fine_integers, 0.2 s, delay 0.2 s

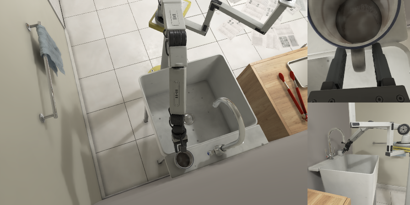R 723 378 908, 46 41 -79, 66 -75 0, 35. Camera 918 296 1943, -32 -13 -94, -45 89 3
72346,37786,90803,-25957,-9737,-8889,3480

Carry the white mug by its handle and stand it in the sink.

72428,37742,90821,-25946,-9757,-8904,0
